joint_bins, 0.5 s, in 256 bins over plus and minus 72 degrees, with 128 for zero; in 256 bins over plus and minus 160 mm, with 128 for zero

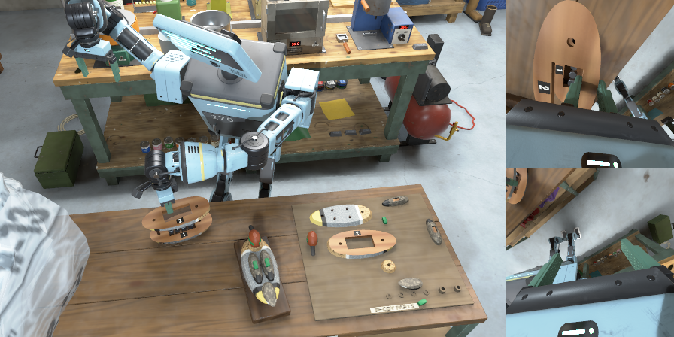R joints 36 130 29 98 -40 114 -153, 308 -392 444, 0 0 -100, 0 -100 0, 110. L joints 121 -11 -87 54 92 -94 13, 540 -107 115, -1 0 -100, -79 -61 0, 29. Torso joints 399. Base. Camera 1264 416 1221, -65 -19 -74, -27 96 -1

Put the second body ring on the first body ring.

128 128 128 128 128 128 128 255 123 129 126 130 125 131 129 44 128 128 128 128
